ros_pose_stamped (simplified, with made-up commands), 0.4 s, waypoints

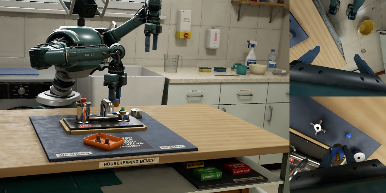R 397 -413 82, -1 1 -100, 13 99 1, 37. L 417 -9 277, 0 0 -100, 0 100 0, 110. Base. Camera 1015 -1974 458, -29 93 -20, 95 31 6
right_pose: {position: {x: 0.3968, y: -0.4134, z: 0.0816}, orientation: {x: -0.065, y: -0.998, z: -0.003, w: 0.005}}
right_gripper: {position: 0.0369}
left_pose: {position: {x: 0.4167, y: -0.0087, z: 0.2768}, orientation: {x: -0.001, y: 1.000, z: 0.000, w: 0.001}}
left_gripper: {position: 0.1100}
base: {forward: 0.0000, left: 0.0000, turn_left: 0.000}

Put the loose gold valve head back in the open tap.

right_pose: {position: {x: 0.4201, y: -0.4415, z: 0.1127}, orientation: {x: 0.360, y: -0.933, z: -0.005, w: 0.005}}
right_gripper: {position: 0.0008}
left_pose: {position: {x: 0.4168, y: -0.0086, z: 0.2771}, orientation: {x: -0.001, y: 1.000, z: 0.000, w: 0.000}}
base: {forward: 0.0001, left: 0.0001, turn_left: 0.000}
